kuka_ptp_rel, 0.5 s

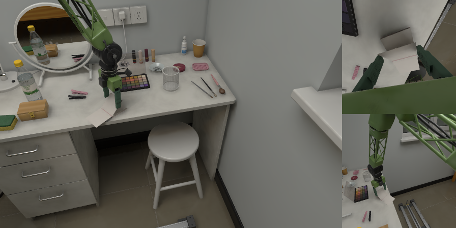R joints -5 55 103 3 26 0, 843 72 51, -8 2 -100, 4 -100 -2, 86. Torso joints 721. Base. Camera 517 -759 772, 45 57 -68, 78 -62 0

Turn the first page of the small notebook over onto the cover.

PTP_REL {A1 -0.41, A2 -3.21, A3 13.27, A4 -0.18, A5 -29.04, A6 0.20}
GRIP(84.0)
